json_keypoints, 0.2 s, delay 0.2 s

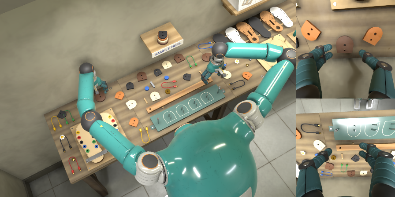R 380 -299 151, 0 0 -100, -2 100 0, 68, tips 0 -43 145, 12 42 147, -12 42 147. L 651 267 59, -1 -2 -100, 11 99 -2, 67, tips 0 43 146, 12 -41 147, -12 -41 147. Base. Camera -219 316 1475, 44 -17 -88, -47 -88 -6
{"right": {"points": [379.6, -298.5, 270.6, 380.8, -342.6, 150.7, 379.4, -254.4, 150.6], "thumb": [0.0, -43.4, 145.5], "index": [11.5, 41.9, 146.8], "middle": [-11.5, 41.9, 146.8]}, "left": {"points": [651.6, 269.1, 179.4, 655.5, 309.9, 58.4, 646.3, 223.3, 60.4], "thumb": [0.0, 42.7, 145.7], "index": [11.5, -41.5, 146.7], "middle": [-11.5, -41.5, 146.7]}, "base": [0.0, 0.0, 0.000]}

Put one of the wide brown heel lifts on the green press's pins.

{"right": {"points": [379.5, -298.7, 270.7, 380.7, -342.6, 150.8, 379.3, -255.0, 150.7], "thumb": [0.0, -43.1, 145.5], "index": [11.5, 41.6, 146.8], "middle": [-11.5, 41.6, 146.8]}, "left": {"points": [653.7, 265.0, 158.2, 659.0, 305.9, 37.4, 649.0, 219.2, 39.1], "thumb": [0.0, 43.0, 145.8], "index": [11.5, -41.6, 146.7], "middle": [-11.5, -41.6, 146.7]}}
